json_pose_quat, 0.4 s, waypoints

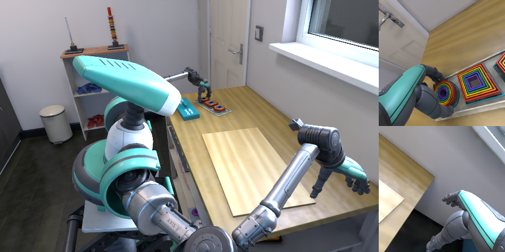R 591 -349 194, 0 0 -100, 100 -1 0, 96, tips 15 -12 123, 21 106 124, 4 106 125, -13 107 122, -28 104 102. L 561 702 28, -2 4 -100, -87 -49 0, 59, tips 15 -7 125, 23 -81 126, 6 -81 126, -10 -41 64, -22 -40 58. Base. Camera 115 -746 696, 20 84 -50, 97 -25 -5
{"right": {"position": [0.591, -0.349, 0.194], "rotation": [0.001, -0.710, -0.705, -0.001], "gripper": 0.096, "thumb": [0.015, -0.012, 0.123], "index": [0.021, 0.106, 0.124], "middle": [0.004, 0.106, 0.125], "ring": [-0.013, 0.107, 0.122], "little": [-0.028, 0.104, 0.102]}, "left": {"position": [0.561, 0.702, 0.028], "rotation": [0.011, -0.863, 0.504, 0.021], "gripper": 0.059, "thumb": [0.015, -0.007, 0.125], "index": [0.023, -0.081, 0.126], "middle": [0.006, -0.081, 0.126], "ring": [-0.010, -0.041, 0.064], "little": [-0.022, -0.040, 0.058]}, "base": [0.000, 0.000, 0.000]}

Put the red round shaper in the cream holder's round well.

{"left": {"position": [0.561, 0.702, 0.029], "gripper": 0.062, "thumb": [0.015, -0.005, 0.125], "index": [0.023, -0.083, 0.126], "middle": [0.006, -0.083, 0.126], "ring": [-0.010, -0.040, 0.064], "little": [-0.021, -0.039, 0.058]}}
